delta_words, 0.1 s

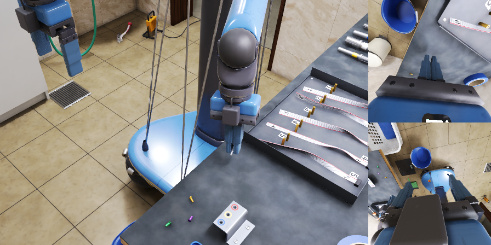R -244 398 592, 0 100 0, -74 0 67, 94. L 112 588 532, 4 97 -24, 93 -12 -34, 6. Camera 645, 0 70 72, 100 0 0

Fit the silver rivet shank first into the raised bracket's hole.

L left 3 up 7 near 6 tipnear 4 cw 12 tipright 5 close 5
